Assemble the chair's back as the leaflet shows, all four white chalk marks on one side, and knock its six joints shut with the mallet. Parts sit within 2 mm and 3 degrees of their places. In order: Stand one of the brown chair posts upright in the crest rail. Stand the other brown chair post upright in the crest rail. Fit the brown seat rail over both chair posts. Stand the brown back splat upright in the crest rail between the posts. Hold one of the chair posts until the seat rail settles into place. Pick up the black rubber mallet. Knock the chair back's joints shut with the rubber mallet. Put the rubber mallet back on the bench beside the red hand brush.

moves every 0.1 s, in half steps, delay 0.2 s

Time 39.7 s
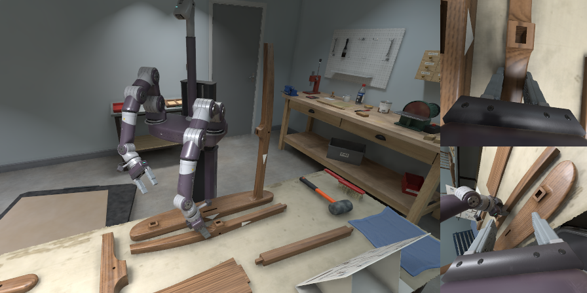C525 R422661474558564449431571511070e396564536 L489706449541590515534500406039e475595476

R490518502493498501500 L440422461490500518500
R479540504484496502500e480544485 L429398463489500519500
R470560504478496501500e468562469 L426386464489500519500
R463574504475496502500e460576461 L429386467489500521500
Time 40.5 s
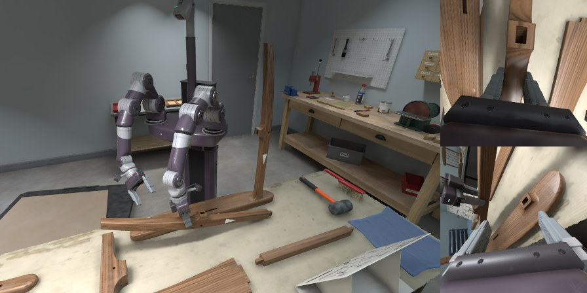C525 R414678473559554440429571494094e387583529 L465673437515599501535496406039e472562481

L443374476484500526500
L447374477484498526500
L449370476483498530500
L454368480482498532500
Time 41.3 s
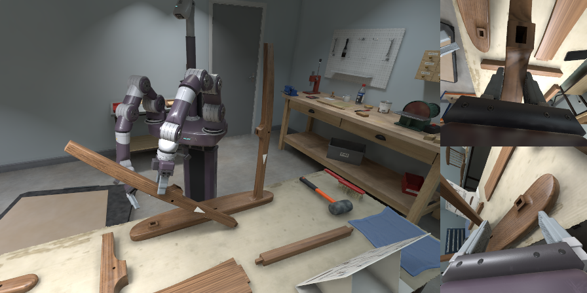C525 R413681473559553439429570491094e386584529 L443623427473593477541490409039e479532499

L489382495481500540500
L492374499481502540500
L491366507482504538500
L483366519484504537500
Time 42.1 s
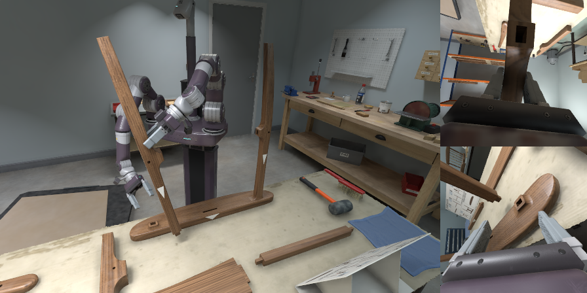C525 R413681473559553439429570491094e386584528 L434575432427555459544492411039e490522523

L469502602496508509500
L468512574501508503500
L481508540502506501500
L493498517
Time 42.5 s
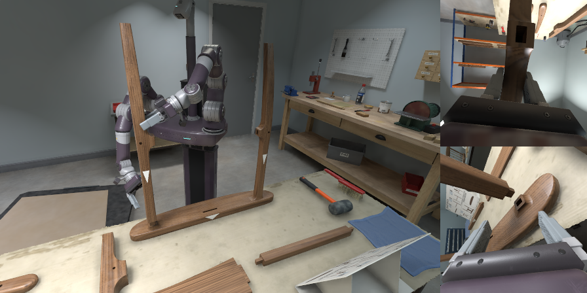C525 R413681474559553439429570491094e386584528 L426572453420543459541490409039e491513534

hold
hold
hold
hold
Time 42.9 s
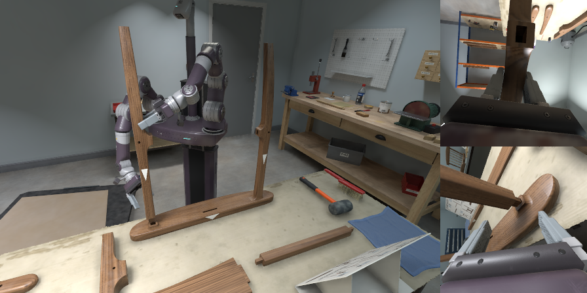C525 R413681473559553439429570491094e386584528 L424573456419544461539491408039e491512534

R500498504 L502494505
hold
hold
hold
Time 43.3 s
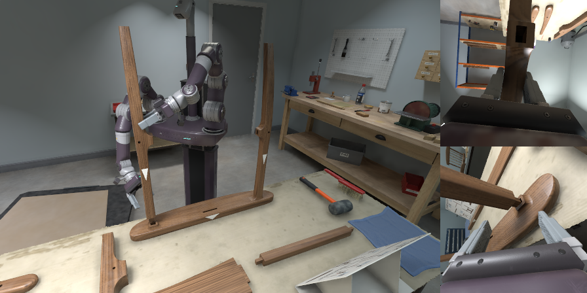C525 R413681474559553439429570491094e386584529 L424573456419544461539491408039e491512535

hold
hold
L499494502
L497498501
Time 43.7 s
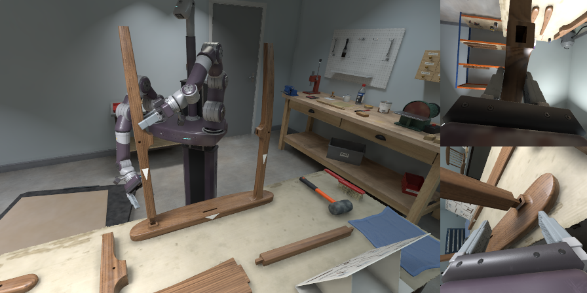C525 R413681474559553439429570491094e386584529 L424573456419544461539491408039e491512535

L498498499
L501498498
L507500499
L509500499
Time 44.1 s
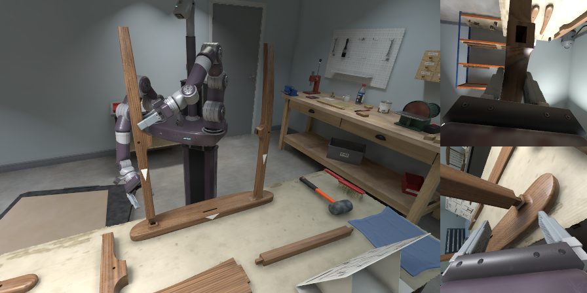C525 R413681474559553439429570491094e386584529 L423574455419543461539491409039e491513534

L509500499
L509502499
L509502499
L509500499
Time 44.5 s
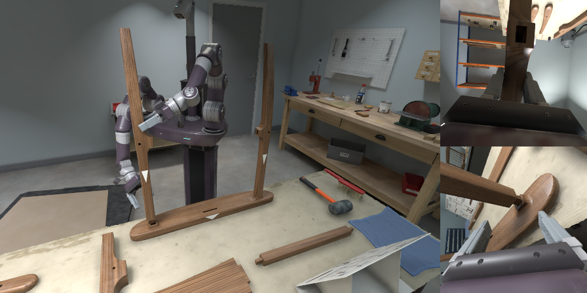C525 R413681474559553439429570491094e386584529 L425575455419544461539491408039e491513532

L509502499
L509502499
L509502499
L506502501
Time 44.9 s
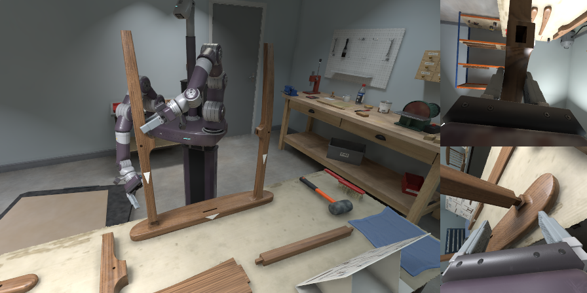C525 R413681474559553439429570491094e386584529 L426576454419544461539491408039e491514531

L502502505
L501504509
L500504511496500498500
L501504509
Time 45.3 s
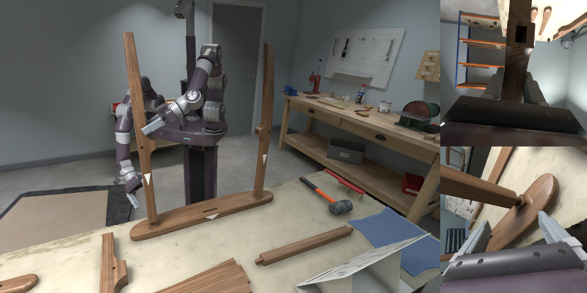C525 R413681474559553439429570491094e386584529 L427578454419543461539491409039e491514531

L499504508
L499506508
L501506507
L501506507
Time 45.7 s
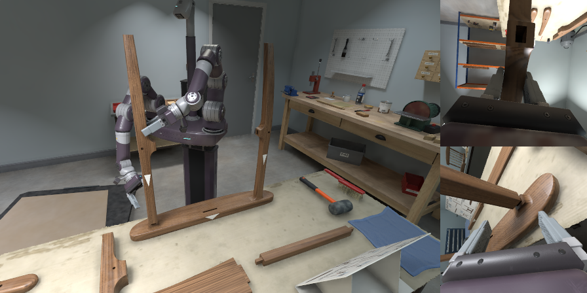C525 R413681474559553439429570491094e386584529 L426580455419543460540490409039e491515531

L502506505
L502506505499498502500
L502504505
L502500505
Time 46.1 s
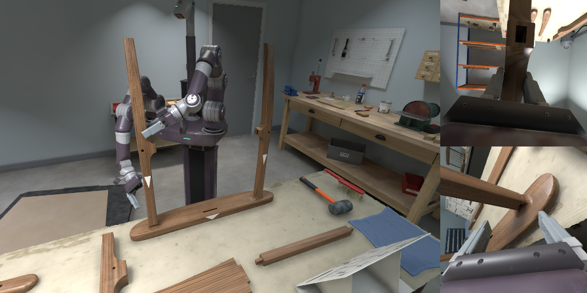C525 R413681474559553439429570491094e386584529 L426582455419543460540490409039e490515531

hold
hold
L501496503
R499496502 L501498503
R494476504496500500500
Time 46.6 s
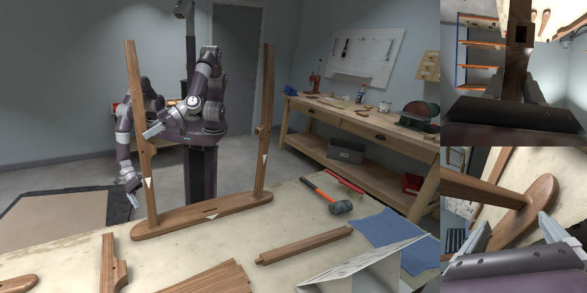C525 R413681474559553439429570491094e386584529 L426583455419543460540490409039e490516530

R486452507492498499500 L500500504500500500510
R477428508490498498500 L500500504500500500503
R471412507488498497500
R471404507486496496500 L500500504500500500496
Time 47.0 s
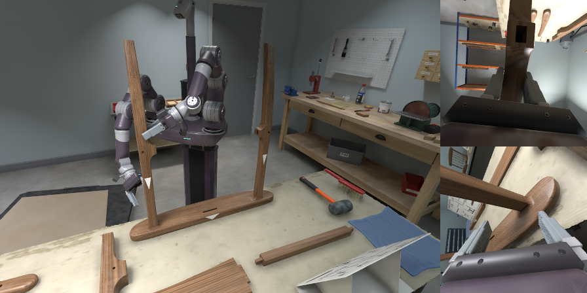C525 R410674474560550437429570489094e384578531 L426584456419543460540490409049e490516530

R471406507486496496500 L500500504500500500507
R471404507486496496500 L500498504
R473406508486496496500 L500498504500500500521
R475418507488496497500
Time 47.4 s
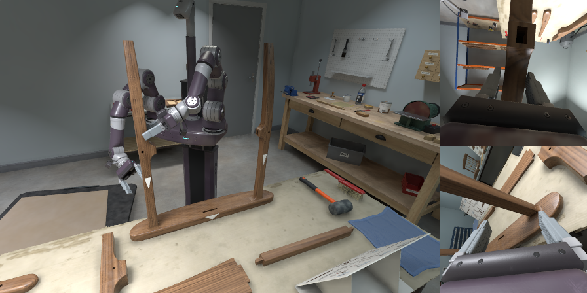C525 R404655476561543434431570481094e381564538 L426584456419543460540490409049e490516530

R482438507491498496500 L505496504
R489464504 L518488508
R497486501 L535482515
R502496501 L553490525503498497500
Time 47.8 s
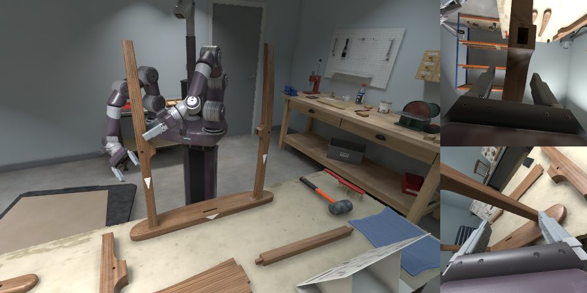C525 R399640477563537432433569475094e380557542 L427583457419543460540490409070e491515531

L565504532507496494500
L572532535513492486500
L576558537519488480500
L578574536523486477500
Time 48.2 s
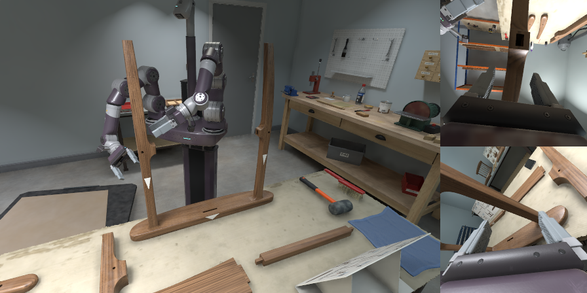C525 R399639477564536432433570474094e380557542 L438583462421547459542492410070e493511537

L577580533523486477500
L578580536525484478500
L580580537525484476500
L580580537524486475500
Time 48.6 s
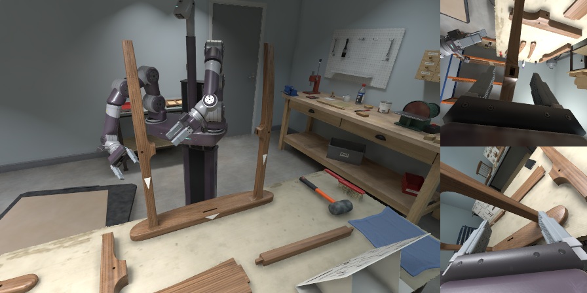C525 R399639477564536432433570474094e380557542 L454599469434564461550499413070e494510537

L580580537524486475500
L579578538525484476500
Re492492488 L579578538525484476500
L579578538524486475500
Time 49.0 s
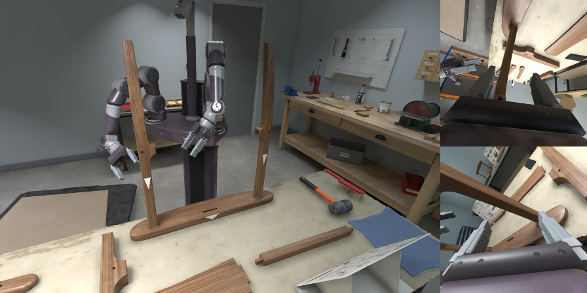C525 R399639477564536432433570474094e380557542 L471615476450580467559504420070e496512532

L578574536524486475500
L568564534520488478500
L552548527516490483500
L530528517509494489500
